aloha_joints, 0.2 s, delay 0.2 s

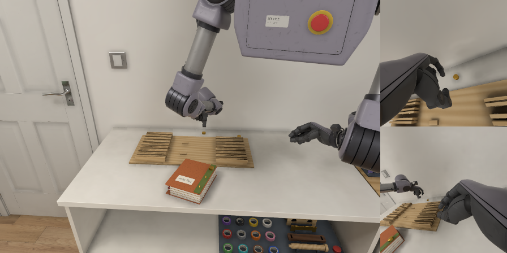R joints -35 -5 117 70 -66 -31, 212 -17 194, -19 83 -53, 92 34 20, 4, tips 15 37 125, 21 57 125, 5 57 125, -12 57 122, -30 58 110. L joints -19 17 89 -16 -46 61, 343 445 82, 1 -1 -100, -74 -68 0, 18, tips 16 -23 109, 23 -69 110, 5 -43 74, -11 -40 66, -27 -37 59. Torso joints 753. Base. Camera -717 -102 690, 77 45 -46, 50 -87 -2
[-0.329, 0.303, 1.559, -0.274, -0.807, 1.062, 0.19, 0.016, -0.023, 0.109, 0.023, -0.069, 0.110, 0.005, -0.043, 0.074, -0.011, -0.040, 0.066, -0.027, -0.037, 0.059, -0.617, -0.086, 2.043, 1.229, -1.149, -0.547, 0.05, 0.015, 0.037, 0.125, 0.021, 0.057, 0.125, 0.005, 0.057, 0.125, -0.012, 0.057, 0.122, -0.030, 0.058, 0.110, 0.753, 0.000, 0.000, 0.000]

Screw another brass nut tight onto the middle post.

[-0.127, 0.206, 1.345, -0.477, -1.073, 1.497, 0.18, 0.016, -0.023, 0.109, 0.023, -0.069, 0.110, 0.005, -0.043, 0.074, -0.011, -0.040, 0.066, -0.027, -0.038, 0.059, -0.617, -0.085, 2.042, 1.230, -1.150, -0.547, 0.05, 0.015, 0.037, 0.125, 0.021, 0.057, 0.125, 0.005, 0.056, 0.125, -0.012, 0.057, 0.122, -0.031, 0.058, 0.110, 0.753, 0.000, 0.000, 0.000]
